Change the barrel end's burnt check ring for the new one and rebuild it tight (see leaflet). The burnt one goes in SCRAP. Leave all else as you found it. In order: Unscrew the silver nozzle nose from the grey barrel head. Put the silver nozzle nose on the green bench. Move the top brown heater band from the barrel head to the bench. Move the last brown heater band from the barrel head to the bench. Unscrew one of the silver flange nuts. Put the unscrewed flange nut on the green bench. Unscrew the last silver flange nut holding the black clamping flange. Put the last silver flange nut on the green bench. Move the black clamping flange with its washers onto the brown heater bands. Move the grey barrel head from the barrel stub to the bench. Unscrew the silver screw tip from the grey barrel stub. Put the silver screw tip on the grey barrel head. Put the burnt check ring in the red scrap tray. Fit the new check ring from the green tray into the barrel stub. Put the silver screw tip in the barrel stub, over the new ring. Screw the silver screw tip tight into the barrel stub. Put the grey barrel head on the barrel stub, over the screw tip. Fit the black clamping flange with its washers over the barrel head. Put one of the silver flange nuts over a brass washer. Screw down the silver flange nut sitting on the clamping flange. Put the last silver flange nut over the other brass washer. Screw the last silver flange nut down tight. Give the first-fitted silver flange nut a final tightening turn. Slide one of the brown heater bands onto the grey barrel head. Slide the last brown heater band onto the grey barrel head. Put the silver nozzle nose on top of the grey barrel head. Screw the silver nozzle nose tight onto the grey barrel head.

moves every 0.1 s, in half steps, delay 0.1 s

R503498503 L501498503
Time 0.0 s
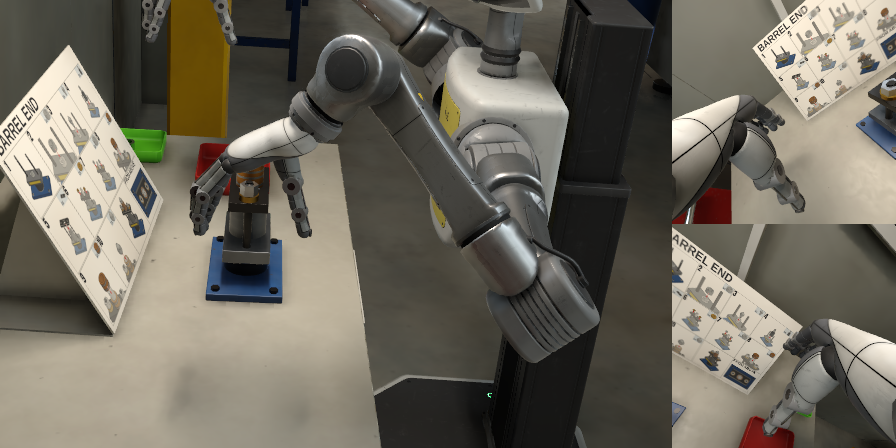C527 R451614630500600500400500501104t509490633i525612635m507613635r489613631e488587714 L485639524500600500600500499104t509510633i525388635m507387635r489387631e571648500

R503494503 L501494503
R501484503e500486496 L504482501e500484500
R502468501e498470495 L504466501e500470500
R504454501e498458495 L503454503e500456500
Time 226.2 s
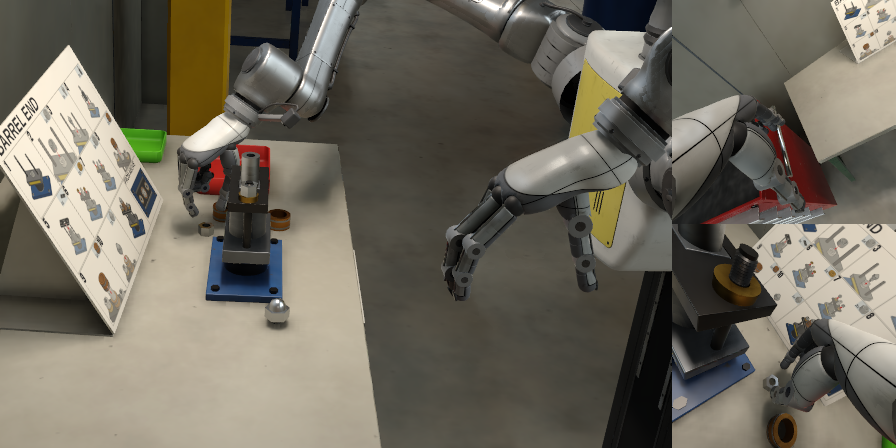C527 R461678612500600501414500449017t515527634i516574635m507547580r489543571e523590695 L549611449500600500599500514104t509510633i525388635m507387635r489387631e638619438

R499534502
R501532503i500499500e491522495
R501522503t500503500i500496500
R501510503
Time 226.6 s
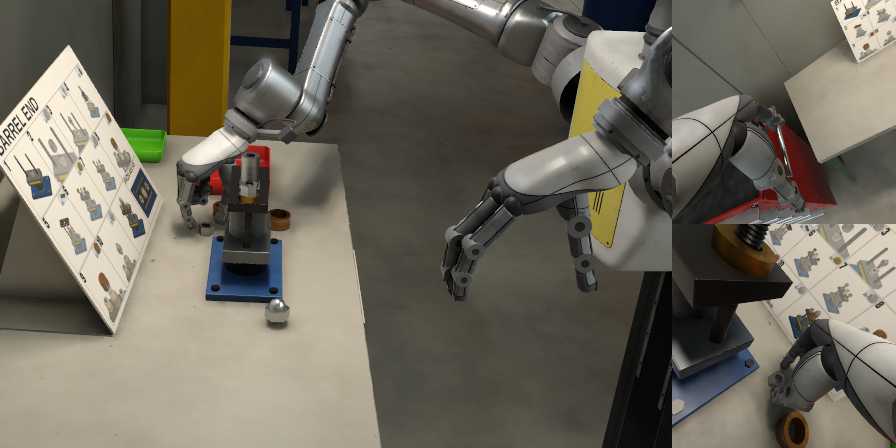C527 R460685612500600500412500452017t515527634i516574635m507547580r489543571e522595694 L549611449500600500599500514104t509510633i525388635m507387635r489387631e638619438

Ri500495500
Rt500503501i500495500
Ri500495500
Rt500503500i500495500
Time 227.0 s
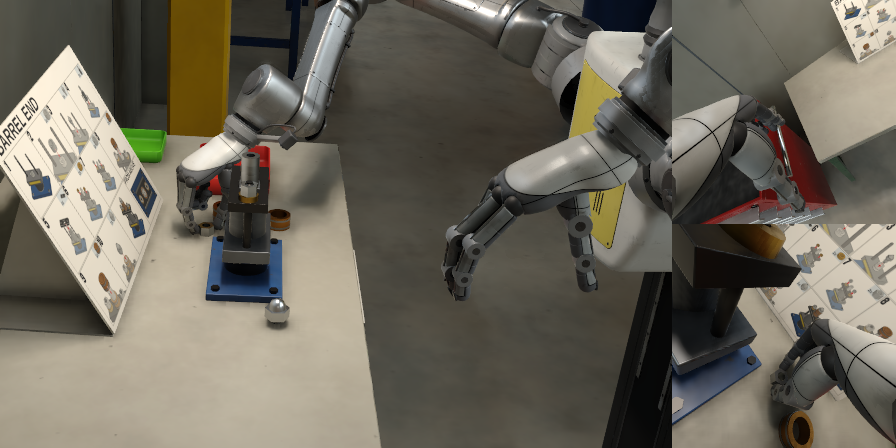C527 R460686612499600500412500452011t515531634i517568636m507547580r489543571e522595694 L549611449500600500599500514104t509510633i525388635m507387635r489387631e638619438

Ri500499500
Rt501507498i501494498m500500499
Rt501512497i502489496m500500497r500500497
Rt502516495i503484494
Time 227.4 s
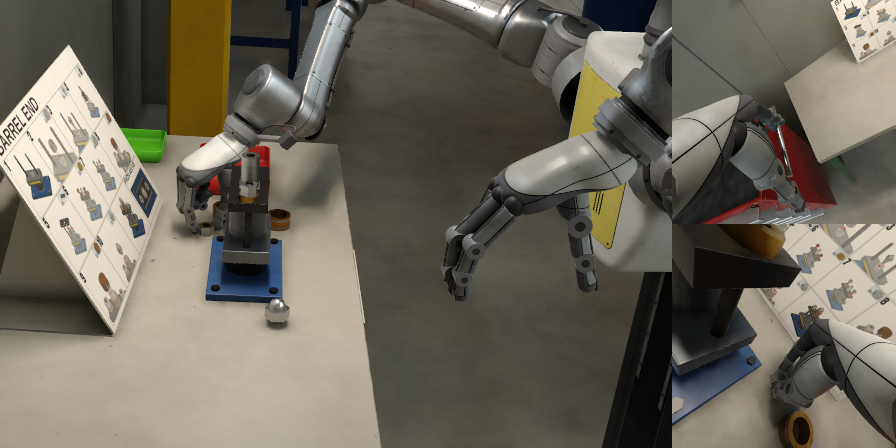C527 R460686612499600500412500452008t516532634i517566635m507547580r489543571e522595694 L549611449500600500599500514104t509510633i525388635m507387635r489387631e638619438

Rt501516495i502485495m500500496r500500497
Rt501516495m500500497r500500497
Rt501516495m500500497r500500497
R502492501t501515496m500500497r500500497
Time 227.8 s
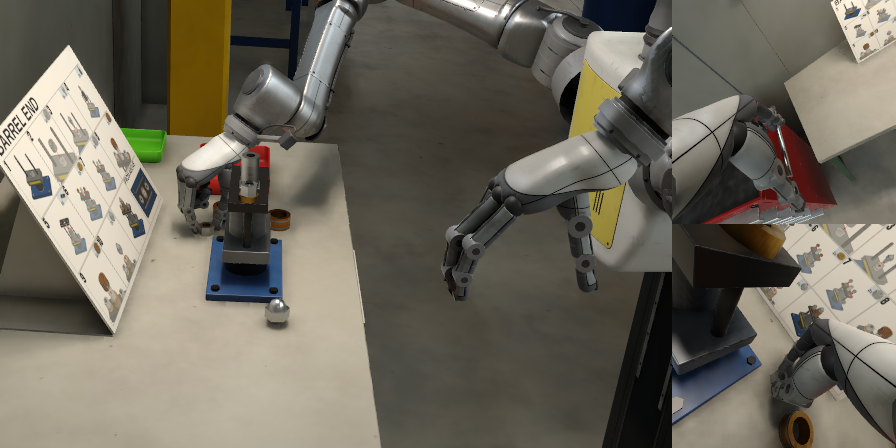C527 R460686612499600500412500452007t516533634i517566635m507547576r489544567e522595694 L549611449500600500599500514104t509510633i525388635m507387635r489387631e638619438

R502478501498498499500t501515496m500500497r500501497
R504448501500488500500t501515496m500500497r500501497
R507418498500478500500t501515496m500500497r500501497
R512396492500470500500t501515496m500500497e528404487
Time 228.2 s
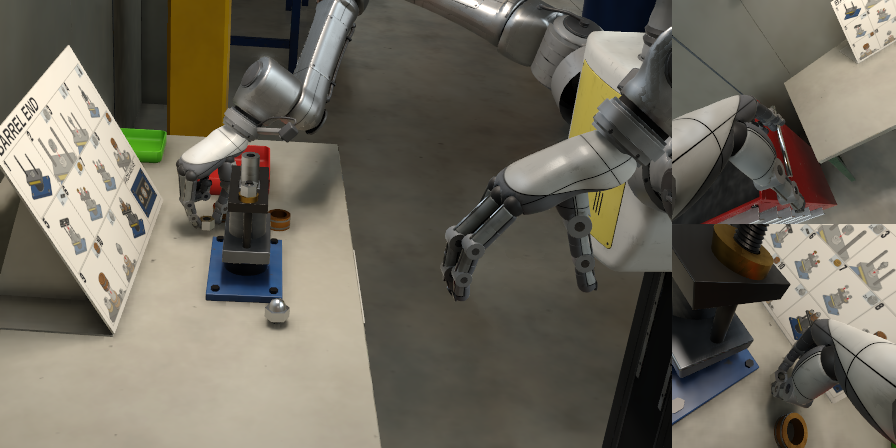C527 R461679612499600500415500447007t516533634i517566635m507548572r489544563e524587695 L549611449500600500599500514104t509510633i525388635m507387635r489387631e638619438

R518390486501468498500t501515496m500500497r500501498e532392474
R526388478501466498500t501515495m500501497e536394469
R532390472500466500500t501515495r500502499e535410471
R542400463500466500500t501515495
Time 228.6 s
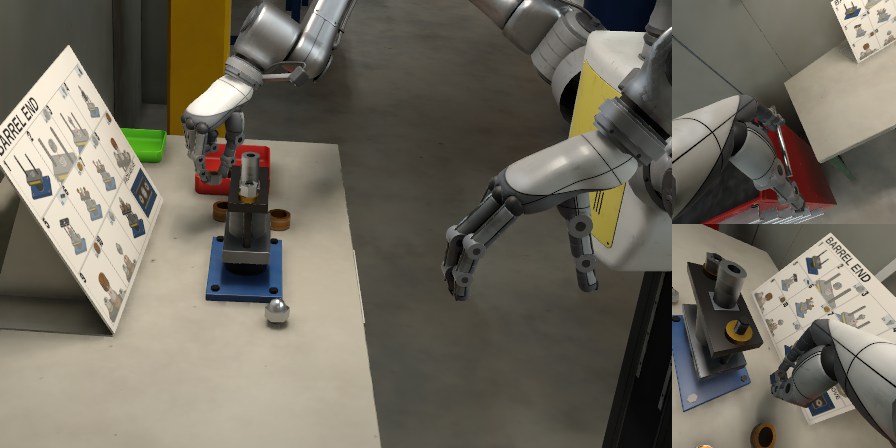C527 R465656608499600500430500429008t516533634i517566635m507548568r489546561e532567691 L549611449500600500599500514104t509510633i525388635m507387635r489387631e638619438

R552410456501466498500t501515496
R554436455501470498500t501515496
R551462458501474498500t501515496
R537496471501482498500t501515496
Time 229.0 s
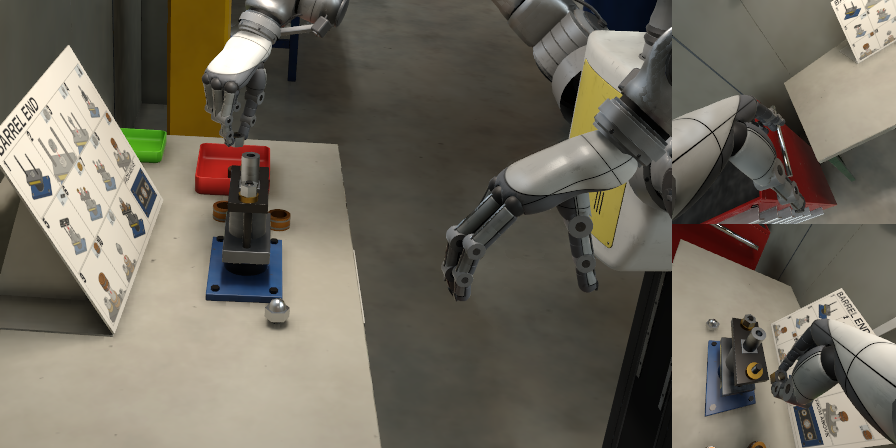C527 R475640599499600500448499415008t516533634i517566635m507549568r489547560e535561689 L549611449500600500599500514104t509510633i525388635m507387635r489387631e638619438

R521516485501488498500t501515496
R508516495t501515496
R504506501500498500500t501515496e495502492
Rt501515496e500498496
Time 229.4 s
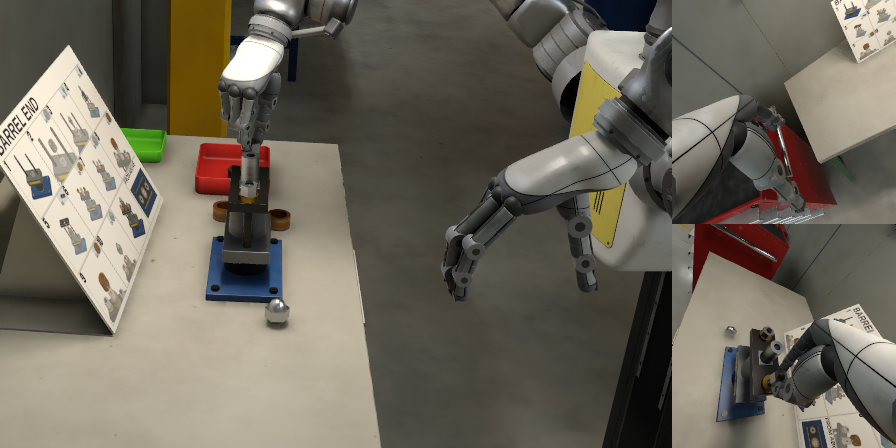C527 R478642595500600500454500411008t516533634i517566635m507549568r489547560e534562688 L549611449500600500599500514104t509510633i525388635m507387635r489387631e638619438

Rt501515496
R502498501t501515495
R500502500t501515495
R500504500t501515495
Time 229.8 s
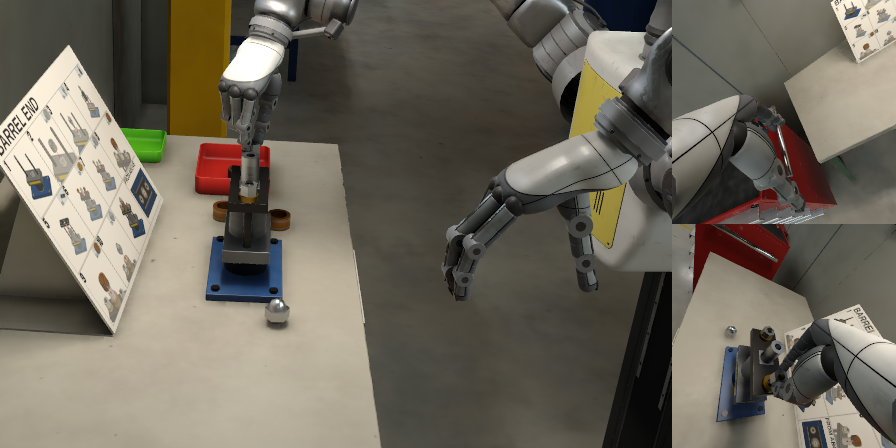C527 R478642595500600500455500411008t516533634i517566635m507549568r489547560e534562688 L549611449500600500599500514104t509510633i525388635m507387635r489387631e638619438

R499508502t501515496
R501510503t501515496
R501508503t501515496
R504504501t501515496
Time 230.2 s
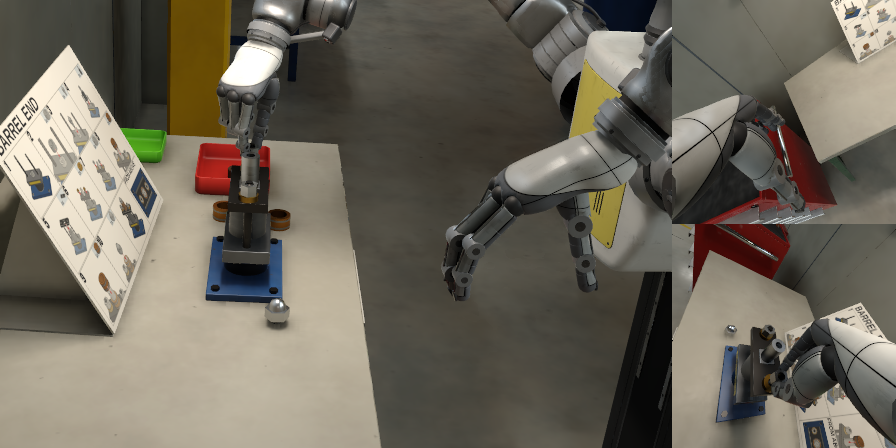C527 R478644595500600500455500411008t516533634i517566635m507549568r489547560e533563688 L549611449500600500599500514104t509510633i525388635m507387635r489387631e638619438

Rt501515496
Rt501515496
R501498503t501515496
Rt501515496
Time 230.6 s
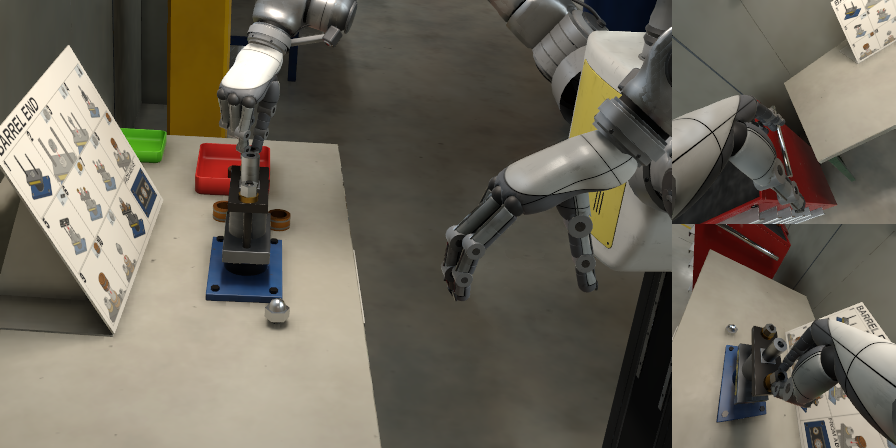C527 R478645595500600500455500411008t516533634i517566635m507549568r489547560e533563688 L549611449500600500599500514104t509510633i525388635m507387635r489387631e638619438

R501500503t501515495
R501504503t501515495
R503510503t501515495
R504510501t501515496
